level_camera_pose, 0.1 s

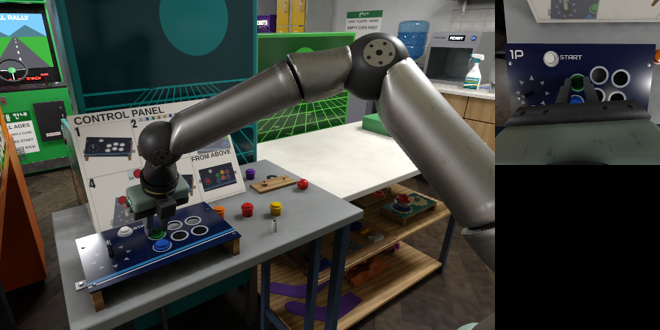R -197 386 593, -23 93 29, 79 0 62, 23. Base. Camera 456, 0 38 92, 100 1 0
R451596398477593529579500562023 B500500500

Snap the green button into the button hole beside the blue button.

R451598399478593529579500562000
